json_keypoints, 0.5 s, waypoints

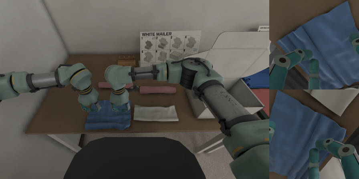R 427 72 74, -3 0 -100, -100 1 3, 50, tips 0 -77 147, 10 6 146, -10 5 147. L 427 218 74, -3 0 -100, 100 -1 -3, 47, tips 0 71 147, 10 -6 147, -10 -6 147. Base. Head 0 50. Camera 103 2 624, 64 0 -77, 0 -100 0
{"right": {"points": [431.2, 72.5, 193.7, 462.2, 71.9, 72.6, 392.0, 72.4, 75.0], "thumb": [0.0, -76.7, 146.6], "index": [9.8, 5.6, 146.2], "middle": [-9.9, 5.4, 146.7]}, "left": {"points": [431.0, 217.2, 194.4, 460.7, 217.3, 73.4, 394.0, 217.7, 75.4], "thumb": [0.0, 71.4, 146.7], "index": [9.9, -5.7, 146.6], "middle": [-9.8, -5.6, 146.8]}, "base": [0.0, 0.0, 0.000], "head": [0.001, 0.872]}

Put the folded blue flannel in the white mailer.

{"right": {"points": [467.0, 67.5, 190.1, 501.6, 66.9, 70.0, 431.5, 67.4, 70.3], "thumb": [0.0, -76.5, 146.7], "index": [9.9, 5.6, 146.3], "middle": [-10.8, 6.4, 146.9]}, "left": {"points": [467.3, 215.4, 190.9, 500.5, 215.6, 70.9, 434.1, 216.1, 70.9], "thumb": [0.0, 70.7, 146.9], "index": [10.5, -6.2, 146.1], "middle": [-10.4, -6.3, 146.3]}, "base": [0.0, -0.1, 0.000]}
